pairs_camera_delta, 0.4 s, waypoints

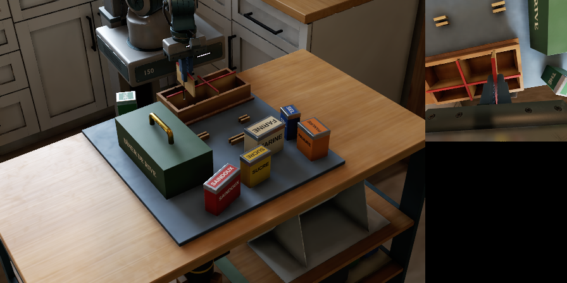R -73 -183 1691, 3 80 60, -89 30 -35, 4. Base. Camera 1015, -3 -80 -60

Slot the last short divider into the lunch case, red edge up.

position x=-3 y=+1 z=+11 rotation rx=+0.1 ry=-5.2 rz=-3.7 grip=-4 | base forward=+0 left=+0 turn_left=+0.0
